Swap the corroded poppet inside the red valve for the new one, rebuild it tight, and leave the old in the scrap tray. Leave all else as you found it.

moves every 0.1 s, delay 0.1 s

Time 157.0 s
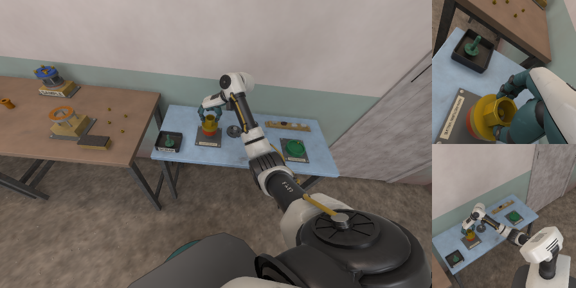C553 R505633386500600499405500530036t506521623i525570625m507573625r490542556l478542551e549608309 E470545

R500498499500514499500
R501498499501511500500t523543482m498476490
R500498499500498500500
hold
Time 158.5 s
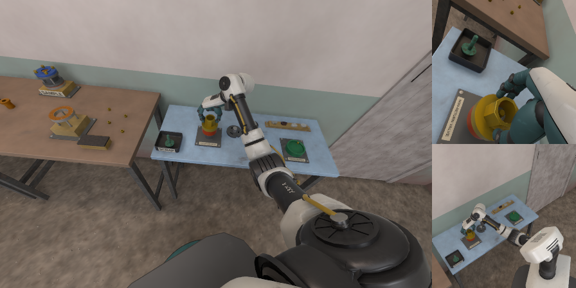C553 R505633386500600499403500526056t510511624i526581626m506583626r490541558l478541552e549608310 E470545

Rt503501501l500500504
Rt502502500i499499500r500500502l500499504
hold
R500497499t501501500r500500502l501499503
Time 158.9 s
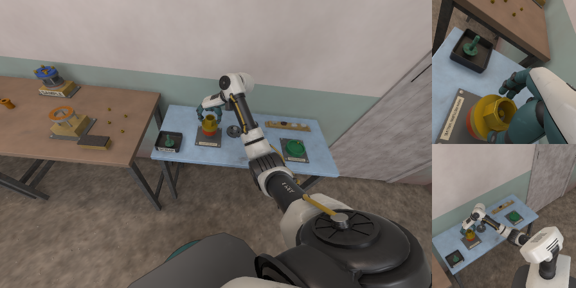C553 R504633386500600500403500525059t514510625i524583626m506584626r490541562l478540558e549608310 E470545

R500490499r500500502
R500481499r500500502
R500472499r500500502
R500464499
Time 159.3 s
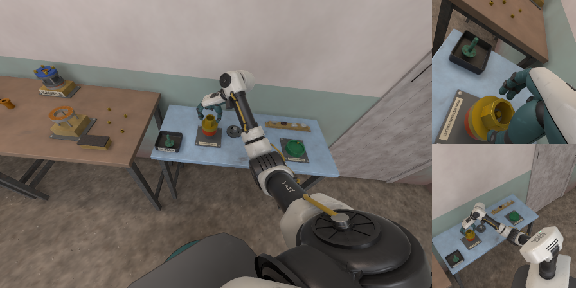C553 R504627386500600500403500525058t515511625i524583626m506583626r490541565l479539560e549606311 E470545

R500462499500501500500
R500464499500502500500
R500471498
R499479498501501500500
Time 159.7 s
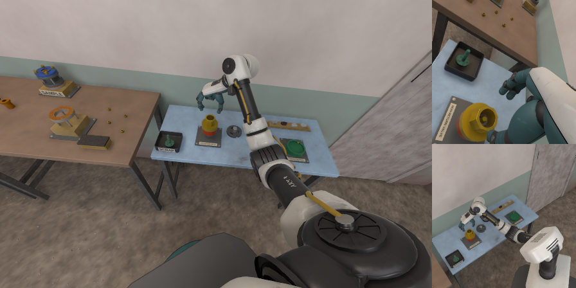C553 R505614386500600500404500527058t515511625i524583626m506583626r490541566l479539560e549602315 E470545

R499489499
hold
R500498499
hold
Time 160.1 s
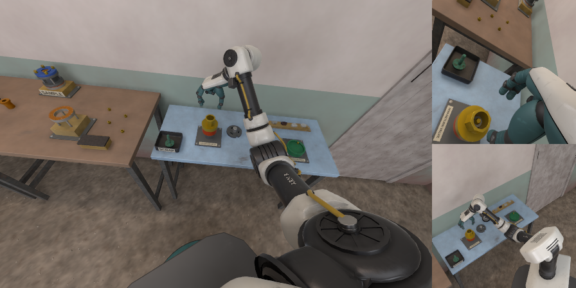C553 R505610386500600500404500527058t515511625i524583626m506583626r490541566l479539560e548601316 E470545

hold
hold
hold
hold
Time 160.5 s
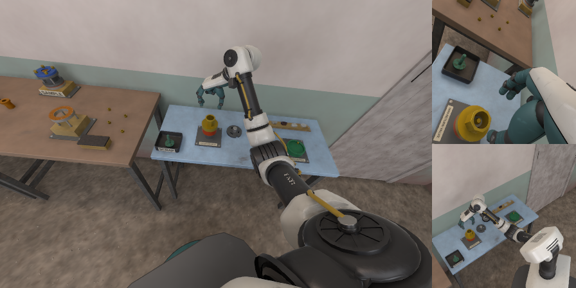C553 R505610386500600500404500527058t515511625i524583626m506583626r490541566l479539560e548601316 E470545

hold
hold
hold
hold
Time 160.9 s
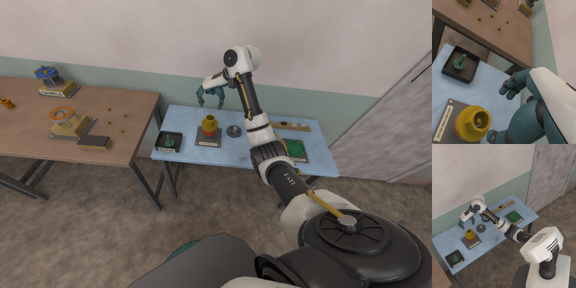C553 R505610386500600500404500527058t515511625i524583626m506583626r490541566l479539560e548601316 E470545

done
